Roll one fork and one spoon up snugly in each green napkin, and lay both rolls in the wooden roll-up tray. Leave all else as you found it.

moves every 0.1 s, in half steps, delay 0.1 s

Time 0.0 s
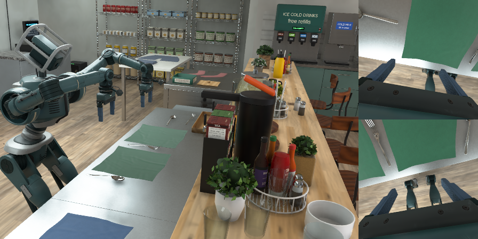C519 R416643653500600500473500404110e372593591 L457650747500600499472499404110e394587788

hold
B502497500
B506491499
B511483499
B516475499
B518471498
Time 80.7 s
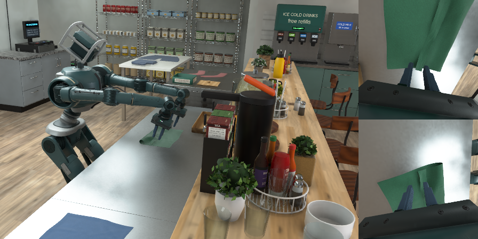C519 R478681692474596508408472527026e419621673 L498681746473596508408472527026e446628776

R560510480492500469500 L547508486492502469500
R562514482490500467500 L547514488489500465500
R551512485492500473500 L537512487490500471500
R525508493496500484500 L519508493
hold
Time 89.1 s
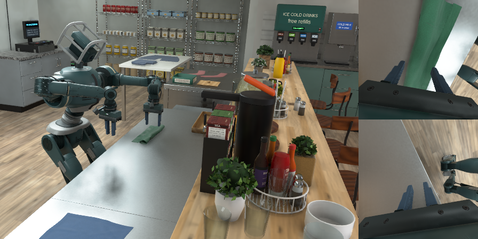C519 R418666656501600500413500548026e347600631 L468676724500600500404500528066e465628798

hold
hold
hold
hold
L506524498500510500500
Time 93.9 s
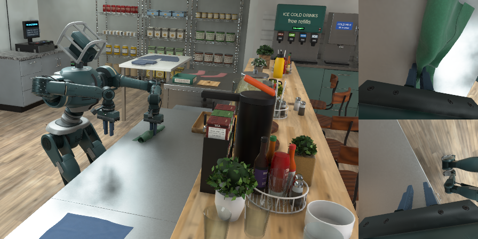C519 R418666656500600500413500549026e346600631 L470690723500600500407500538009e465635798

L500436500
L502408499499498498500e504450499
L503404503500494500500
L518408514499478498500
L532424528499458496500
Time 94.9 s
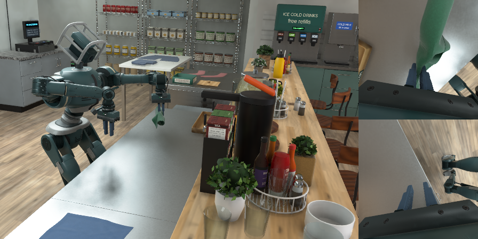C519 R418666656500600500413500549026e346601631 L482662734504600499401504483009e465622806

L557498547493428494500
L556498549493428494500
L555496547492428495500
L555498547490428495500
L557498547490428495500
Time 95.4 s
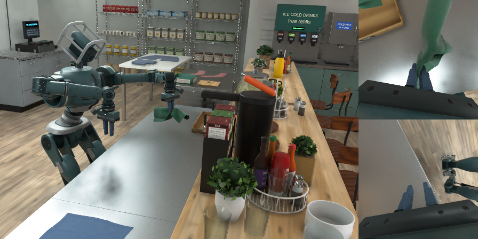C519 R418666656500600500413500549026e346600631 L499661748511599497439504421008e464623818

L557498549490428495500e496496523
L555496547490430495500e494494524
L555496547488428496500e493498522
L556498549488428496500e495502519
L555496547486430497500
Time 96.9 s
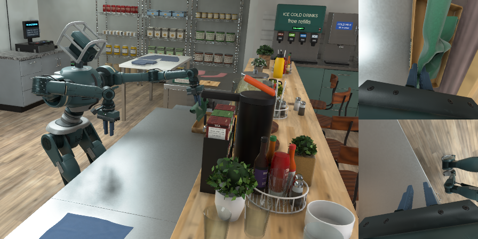C519 R418666656501600500413500549026e346600631 L542659784526596493592473471007e463622823

hold
hold
hold
L500498500
hold
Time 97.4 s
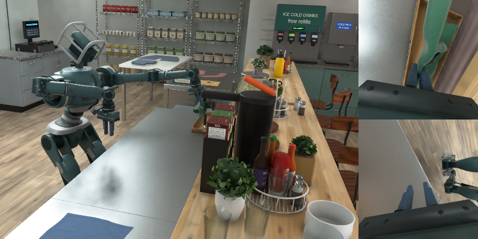C519 R418666656500600500413500549026e346601631 L543659785526596493593473476007e463623823

hold
L497526499500504496500
L497552499500506494500
L501566502498506490500
L506562498497506486500
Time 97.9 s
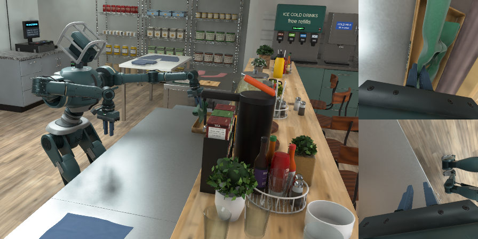C519 R418666656500600500413500549026e346601631 L542665785528596492592471474007e462625826

L515558494495504482500
L525552492492502479500
L532546490491502476500
L535538491492500473500
L534532489492500473500e495516508
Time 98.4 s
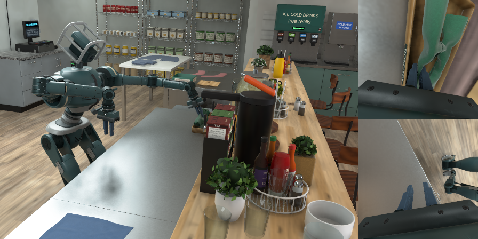C519 R418666656500600500413500549026e346601631 L547680784544589486585454473007e460634832

L532524488492500475517
L519510493
L506502498498500494500
hold
L500502500500500500500
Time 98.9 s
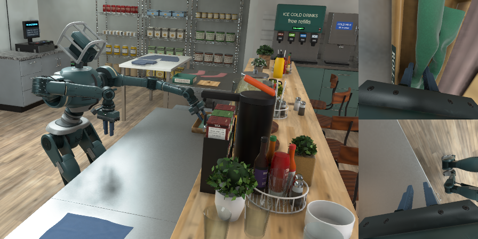C519 R418666656500600500413500549026e346601631 L554685782558579482575439476024e459637833

hold
hold
hold
L487472505
L473444508
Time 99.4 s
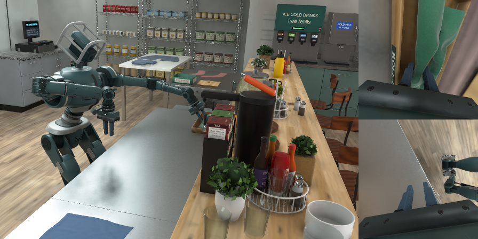C519 R418667656500600500413500549026e346601631 L553683782558579482576439476024e459636834

L465426514
L460422513
L451416517501500504500
L439416519504500509536
L427434522506500521500e484466530
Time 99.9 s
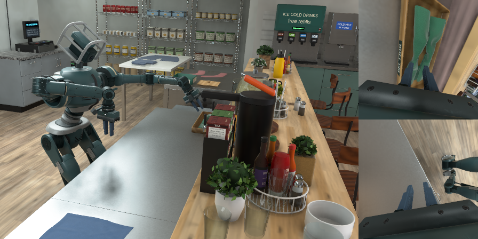C519 R418666656500600500413500549026e346601631 L542664786557580483576440476025e455631843

L419460525509500533500
L419480525511500539500
L426490524511500541500
L433492521513500538500
L442494516510500532500
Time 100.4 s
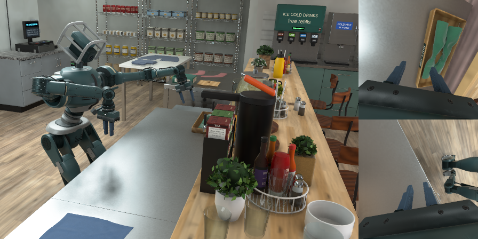C519 R418666656500600500413500549026e346600631 L522656792531595490590468472060e452625847

L463496510506500521500
hold
hold
hold
hold
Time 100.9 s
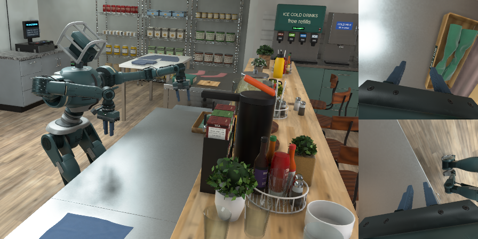C519 R418666656500600500413500549026e346600631 L516655794519598494593480470060e453624846

hold
hold
hold
hold
hold
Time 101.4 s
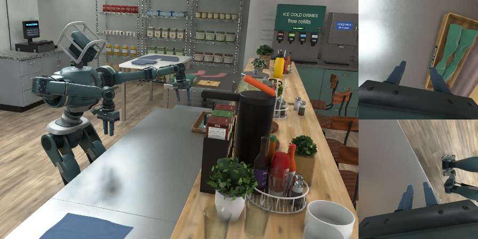C519 R418666656500600500413500549026e346600631 L516655794519598494593480470060e453624846

hold
hold
hold
hold
hold
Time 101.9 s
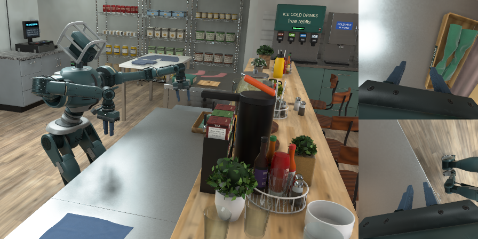C519 R418666656500600500413500549026e346600631 L516655794519598494593480470060e453624846

done
